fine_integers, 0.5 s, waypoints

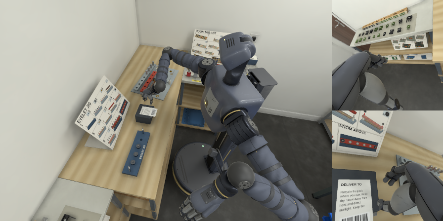R 437 -282 120, 0 0 -100, 59 -81 0, 40, tips 15 19 125, 24 74 126, 7 75 125, -10 41 66, -22 39 59. L 328 442 316, 0 0 -100, -97 -26 0, 96, tips 15 12 123, 21 -106 124, 4 -106 125, -13 -107 122, -28 -104 102. Base. Camera 475 560 990, -13 -64 -76, -98 17 2
43663,-28178,12029,-29818,-9763,-57,3995,1514,1942,12465,2404,7419,12570,652,7455,12536,-969,4050,6573,-2173,3888,5934,32766,44202,31578,24890,-19145,-24,9600,1505,1198,12309,2111,-10565,12424,398,-10619,12530,-1255,-10691,12154,-2815,-10437,10222,0,0,0

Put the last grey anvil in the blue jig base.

37423,-46786,12043,-31201,-3754,-29,4111,1445,1933,12466,2401,7426,12568,647,7437,12540,-974,4017,6525,-2157,3889,5937,32738,44195,31589,24898,-19150,-27,9600,1503,1197,12309,2112,-10565,12424,398,-10618,12530,-1257,-10691,12154,-2817,-10436,10223,0,-4,-1
